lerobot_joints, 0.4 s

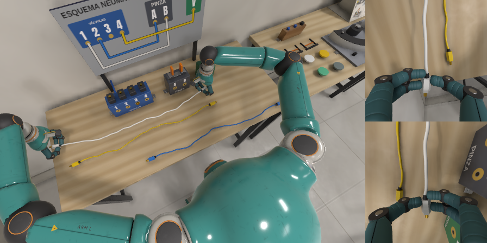R joints 105 64 -71 99 95 -90 48, 527 -185 54, 1 0 -100, 99 17 1, 9, tips 0 -15 129, 12 9 130, -12 13 130. L joints 106 82 -81 60 102 -89 -18, 576 506 83, 1 -1 -100, -94 34 -2, 9, tips 0 15 129, 12 -9 130, -12 -14 130. Torso joints 403. Base. Camera 142 151 768, 36 -21 -91, -50 -87 0
{"right_j1.pos": 105.2, "right_j2.pos": 64.4, "right_j3.pos": -71.1, "right_j4.pos": 98.6, "right_j5.pos": 94.8, "right_j6.pos": -90.2, "right_j7.pos": 48.4, "right_grip.pos": 7, "right_thumb_x.pos": 0.0, "right_thumb_y.pos": -15.1, "right_thumb_z.pos": 129.0, "right_index_x.pos": 11.5, "right_index_y.pos": 8.5, "right_index_z.pos": 130.5, "right_middle_x.pos": -11.5, "right_middle_y.pos": 13.5, "right_middle_z.pos": 129.8, "left_j1.pos": 105.7, "left_j2.pos": 82.3, "left_j3.pos": -80.8, "left_j4.pos": 60.0, "left_j5.pos": 102.4, "left_j6.pos": -89.3, "left_j7.pos": -18.4, "left_grip.pos": 7, "left_thumb_x.pos": 0.0, "left_thumb_y.pos": 14.8, "left_thumb_z.pos": 129.1, "left_index_x.pos": 11.5, "left_index_y.pos": -8.6, "left_index_z.pos": 130.5, "left_middle_x.pos": -11.5, "left_middle_y.pos": -13.6, "left_middle_z.pos": 130.1, "t1.pos": 403.2, "forward.pos": 0.0, "left.pos": 0.0, "turn_left.pos": 0.0}

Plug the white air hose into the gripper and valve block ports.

{"right_j1.pos": 109.4, "right_j2.pos": 65.5, "right_j3.pos": -70.4, "right_j4.pos": 98.7, "right_j5.pos": 98.5, "right_j6.pos": -93.4, "right_j7.pos": 31.9, "right_grip.pos": 0, "right_thumb_x.pos": 0.0, "right_thumb_y.pos": -1.1, "right_thumb_z.pos": 120.5, "right_index_x.pos": 11.5, "right_index_y.pos": -3.6, "right_index_z.pos": 123.3, "right_middle_x.pos": -11.5, "right_middle_y.pos": 2.3, "right_middle_z.pos": 124.3, "left_j1.pos": 111.7, "left_j2.pos": 85.3, "left_j3.pos": -80.5, "left_j4.pos": 71.0, "left_j5.pos": 102.9, "left_j6.pos": -94.4, "left_j7.pos": -24.8, "left_grip.pos": 0, "left_thumb_x.pos": 0.0, "left_thumb_y.pos": 5.9, "left_thumb_z.pos": 124.2, "left_index_x.pos": 11.5, "left_index_y.pos": 0.3, "left_index_z.pos": 126.7, "left_middle_x.pos": -11.5, "left_middle_y.pos": -5.7, "left_middle_z.pos": 127.1, "t1.pos": 404.2, "forward.pos": -0.1, "left.pos": 0.0, "turn_left.pos": 0.0}
